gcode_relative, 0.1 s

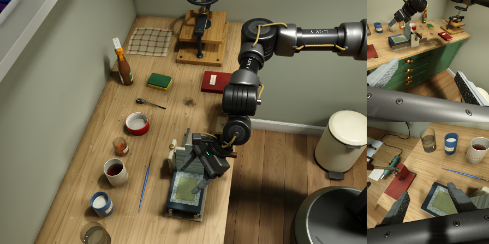R 718 -354 208, 72 -8 -69, -13 -99 -2, 74. L 445 73 331, 8 -92 -39, -100 -7 -4, 110. Camera 924 24 1068, -28 -52 -81, -83 55 -7

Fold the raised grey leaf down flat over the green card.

T1 G91 G1 X-4.2 Y-5.5 Z8.4 A-0.1 B-0.6 C4.1 S68.8
